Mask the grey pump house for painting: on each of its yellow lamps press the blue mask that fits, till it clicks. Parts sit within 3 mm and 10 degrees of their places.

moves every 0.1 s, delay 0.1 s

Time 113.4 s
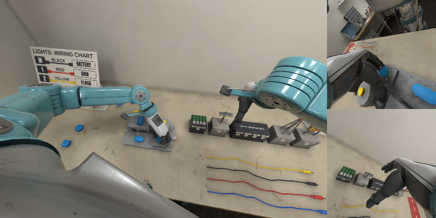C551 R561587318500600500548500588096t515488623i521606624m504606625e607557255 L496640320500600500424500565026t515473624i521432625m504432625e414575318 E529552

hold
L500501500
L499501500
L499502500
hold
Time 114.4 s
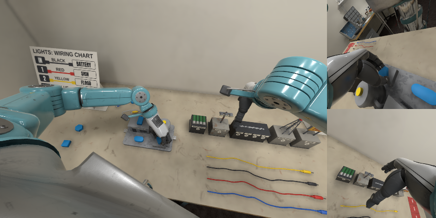C551 R561587318500600500548500588096t515488623i521606624m504606625e607557255 L496642320500600500424500565026t515473624i521432625m504432625e415576318 E529552

L500502500
L500502500
hold
L500501500
L500501501
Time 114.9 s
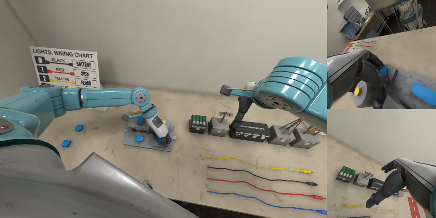C551 R561587318500600500548500588096t515488623i521606624m504606625e607557255 L496643320500600500424500565026t515473624i521432625m504432625e415576318 E529552

L500502501
L500502500
L500502500
L501503500
L500500500
L500500500
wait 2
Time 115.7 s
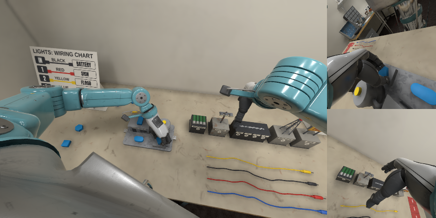C551 R561587318500600500548500588096t515488623i521606624m504606625e607557255 L496643321499600500424500565026t515473624i521433625m504433625e415576318 E529552

hold
hold
hold
L500499500
hold
L500498500
hold
L500498500
hold
hold
L500498500
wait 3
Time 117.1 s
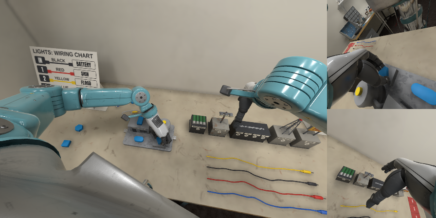C551 R561587318500600500548500588096t515488623i521606624m504606625e607557255 L496642320500600500424500565026t515473624i521432625m504432625e415576318 E529552

hold
L500499500
L500498500
L500497500
L500497500
L500497500
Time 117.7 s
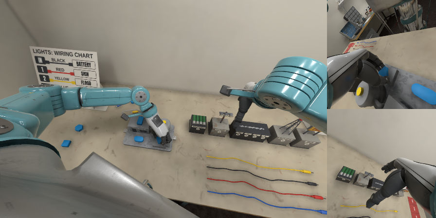C551 R561587318500600500548500588096t515488623i521606624m504606625e607557255 L496641321500600500424500565026t515473624i521432625m504432625e415576318 E529552

L500497500
hold
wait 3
L500501499
L500502499
Lt500488497i499508498m501504500
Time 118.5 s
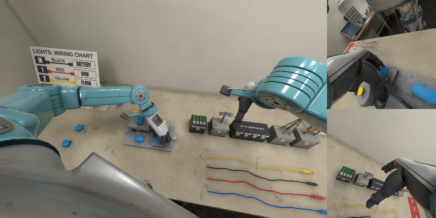C551 R561587318500600500548500588096t515488623i521606624m504606625e607557255 L496640321500600500424500565026t515473624i521432625m504432625e414575318 E529552

L500501500
L500501500
L500502500
hold
L501502500
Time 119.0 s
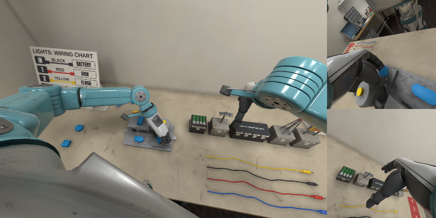C551 R561587318500600500548500588096t515488623i521606624m504606625e607557255 L496641320500600500424500565026t515473624i521432625m505432626e414575318 E529552

hold
L500502500
hold
L500502500
hold
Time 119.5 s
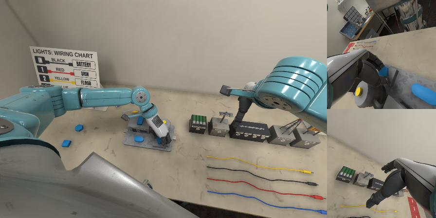C551 R561587318500600500548500588096t515488623i521606624m504606625e607557255 L496642320500600500424500565026t515473624i521433625m505432626e415576318 E529552

L501501500
L501501500
L500501500
L500502500t502487497m500504498
L500502499
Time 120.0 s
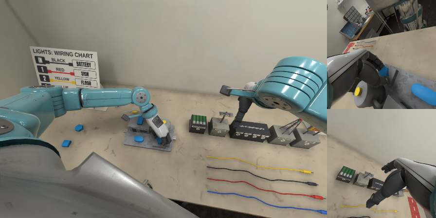C551 R561587318500600500548500588096t515488623i521606624m504606625e607557255 L496642320500600500424500565026t515474624i521433625m505432626e415576318 E529552

L500502499
L500502499
L500502500
L500503500
hold
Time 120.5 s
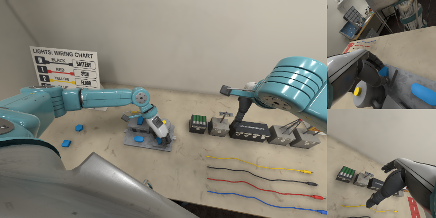C551 R561587318500600500548500588096t515488623i521606624m504606625e607557255 L496643320500600500424500565025t515474624i521433625m505433625e415576317 E529552

L500500500
hold
hold
hold
hold
hold
hold
hold
L500499500
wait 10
Lt501493498i500504499m500502499
L500500500t500501500i500501500m500501500
Li500499500m500499500
Lt500501500i500498500m500498500
Lt500502500i500498500m500497500
Lt500502500i500497500m500497500
Lt500505500i500495500m500495500
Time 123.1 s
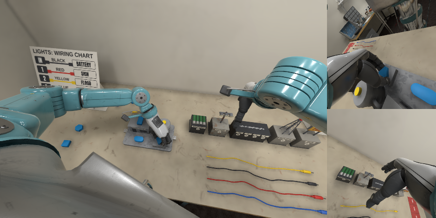C551 R561587318500600500548500588096t515488623i521606624m504606625e607557255 L496643320500600500424500565031t515476624i521430625m505430626e415576317 E529552

Li500496500
Lt500503500
Lt500502500i500498500m499498500
Lt500502500i500498500m499498500
L500498500
L500493500i500499500
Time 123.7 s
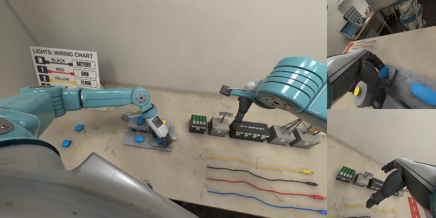C551 R561587318500600500548500588096t515488623i521606624m504606625e607557255 L496643320500600500424500565042t515482624i521425625m504424626e415576317 E529552

L500487500
L500480500
L501476500
L500483500
hold
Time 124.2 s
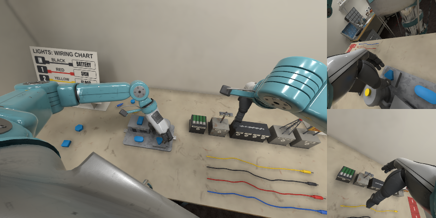C551 R561587318500600500548500588096t515488623i521606624m504606625e607557255 L496634320500600500424500565043t515482624i521424625m504424626e413573318 E529552

L500499500
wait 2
L500499500
L500498500
L500495500
L500492500500499500500
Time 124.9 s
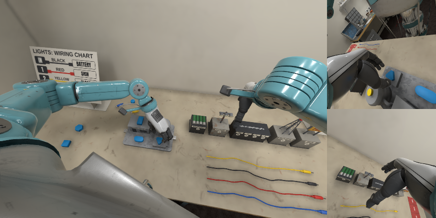C551 R561587318500600500548500588096t515488623i521606624m504606625e607557255 L496633320500600500424500565043t515482624i521424625m504424626e413572319 E529552

L500489500500496500500
L500486500500493500500
L499482502500488500500
L497480504500485500500
L493481510499483500500
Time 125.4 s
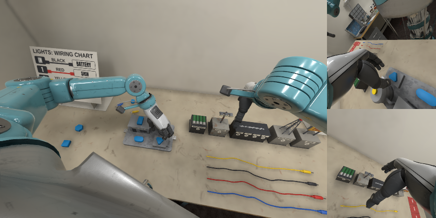C551 R561587318500600500548500588096t515488623i521606624m504606625e607557255 L496626321500600500417500556043t515482624i521424625m504424626e410569318 E529552

L489484516499482500500
L486488522500482500500
L484493524500483500500
L483496525500483500500
L483498526500482500500
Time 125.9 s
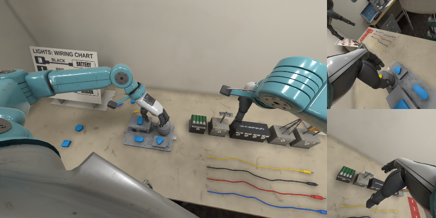C551 R561587318500600500548500588096t515488623i521606624m504606625e607557255 L490619330499600499404500528043t515482624i521424625m504424626e401562315 E529552

L483499526501482500500
L483500526500482500500
L482501526500482500500
L483501526500482500500
L483502526501483500500
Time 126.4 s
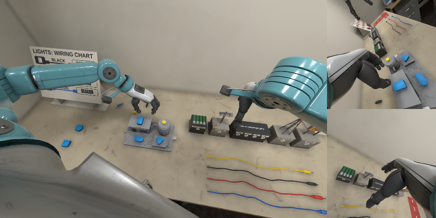C551 R561587318500600500548500588096t515488623i521606624m504606625e607557255 L481618343500600499400500495043t515482624i521424625m504424626e395556312 E529552

L484503525501483500500
L485503526500482500500
L485503526500482500500
L484504527500482500500
L484504527501482500500
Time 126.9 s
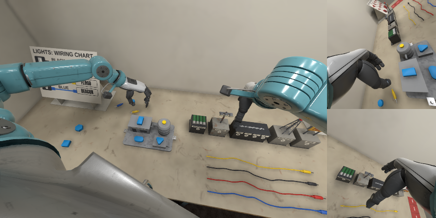C551 R561587318500600500548500588096t515488623i521606624m504606625e607557255 L473620357500600499407500464043t515482624i521424625m504424626e393554310 E529552

L484505527501483500500
L483505528500483500500
L484507528500482500500
L485508527500482500500
L486510525501482500500
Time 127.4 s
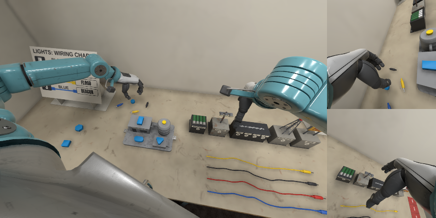C551 R561587318500600500548500588096t515488623i521606624m504606625e607557255 L464622371501600499423500436043t515482624i521424625m504424626e393555310 E529552

L486512524501483501500e506505505
L488516520500484501500
L491519516500485500500
L494522509501489500500
L497521505501494500500
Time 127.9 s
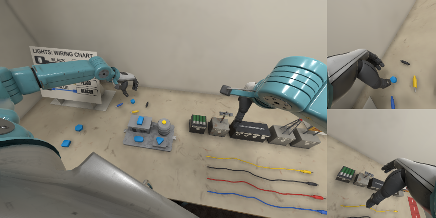C551 R561587318500600500548500588096t515488623i521606624m504606625e607557255 L457630383501600499446499416043t515482624i521424625m504424626e397559312 E529552

L499519502500497500500
L500517500
L500513500
L500510500
L500507500
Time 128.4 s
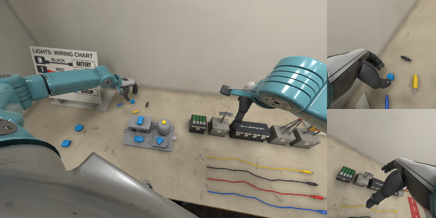C551 R561587318500600500548500588096t515488623i521606624m504606625e607557255 L457639384501600499451500413043t515482624i521424625m504424626e399564313 E529552

L500505500
hold
hold
hold
L500502500t500499500i500501500m500501500
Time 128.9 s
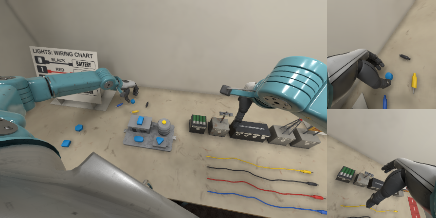C551 R561587318500600500548500588096t515488623i521606624m504606625e607557255 L457641384501600499451500413043t515482624i521424625m504424626e400565313 E529552

L500504500t500498500i500502500m500503500
L499507500t500496500m500502500
L499509500t500498500m500502500
L499511500t500498500i500501500
L500510501t501494499i500504500m500503499
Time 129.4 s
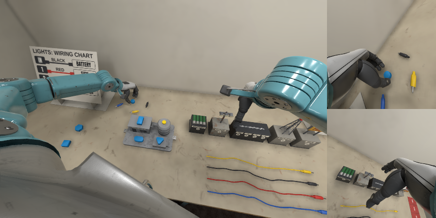C551 R561587318500600500548500588096t515488623i521606624m504606625e607557255 L456644384501600499451500413038t515479624i521426625m504426626e401566313 E529552

L500508501t500499500i500501500m500501500
L500506500t500495499i500503499m500503499
Lt500503500i500499500m500499500
Lm500499500
Lt500503501i500499501
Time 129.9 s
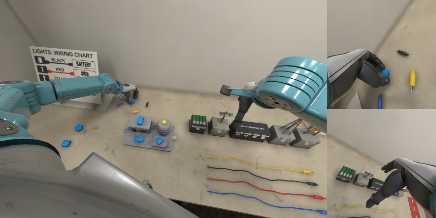C551 R561587318500600500548500588096t515488623i521606624m504606625e607557255 L456648384501600499451500413033t515476624i521428625m504428625e402568313 E529552

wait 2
L500501500
hold
L501502500
hold
L500502500
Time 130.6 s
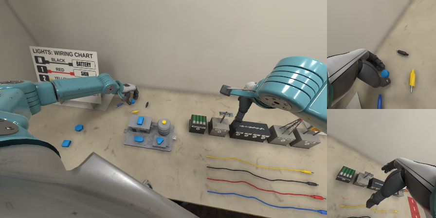C551 R561587318500600500548500588096t515488623i521606624m504606625e607557255 L456648384501600499451500413036t515479625i521428626m504427625e402569313 E529552

L499502500
L500502500
L500502500
hold
hold
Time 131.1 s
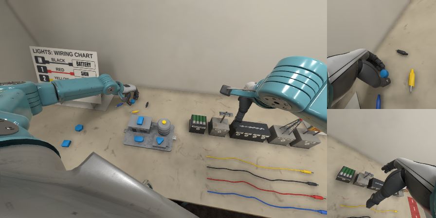C551 R561587318500600500548500588096t515488623i521606624m504606625e607557255 L456649384501600499451500413036t515479625i521428626m504427625e403569313 E529552

hold
Lt500493500i500506500m500505500
Lt500488500i500512500m500511500
Lt500487500i500513500m500512500
Lt500494499i500507499m500507500
Lt500498499i500503499m501500500
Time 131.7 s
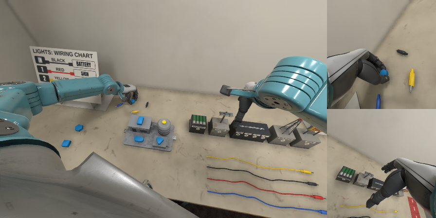C551 R561587318500600500548500588096t515488623i521606624m504606625e607557255 L456649384501600499451500413018t515470625i521437626m504437626e403569313 E529552

Lt500493497i500505498m500500499
Lt501487497i499508498m500502499
Lt501484496i499510497m500504498
Lt502486496
Lm500505498
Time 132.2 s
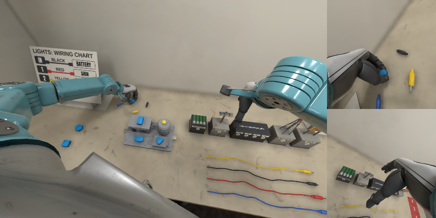C551 R561587318500600500548500588096t515488623i521606624m504606625e607557255 L456649384501600499451500413016t515469624i521438626m504437625e403569313 E529552

L500499501
L500496501
L500492500
L500488500
L500483500
